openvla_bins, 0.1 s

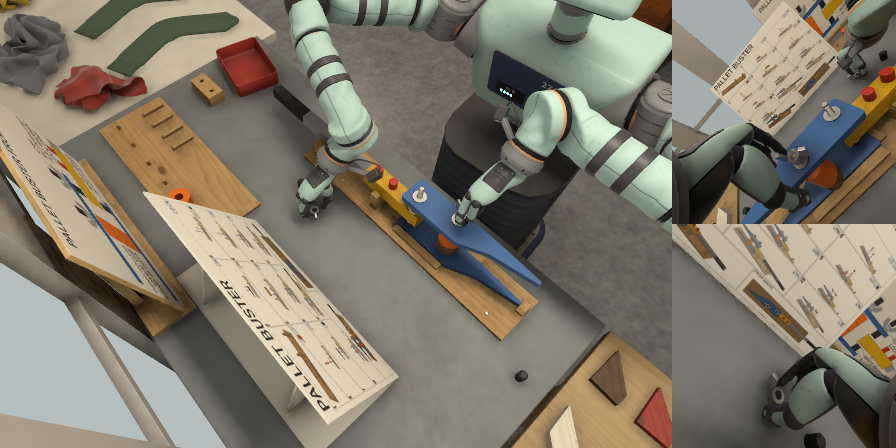R -44 -30 941, 1 49 87, -85 46 -25, 18, tips 13 18 104, 13 61 105, 5 37 62. L 237 -21 782, 1 49 87, 75 -58 32, 33, tips 13 -8 105, 13 -71 106, 6 -37 63. Base. Camera 1669, -1 -49 -87

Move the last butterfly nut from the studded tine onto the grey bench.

128 128 128 128 128 128 56 128 128 128 128 128 128 128 128 128 128 128 128 128 128 128 104 128 128 128 128 128 128 128 128 128 128 128 128
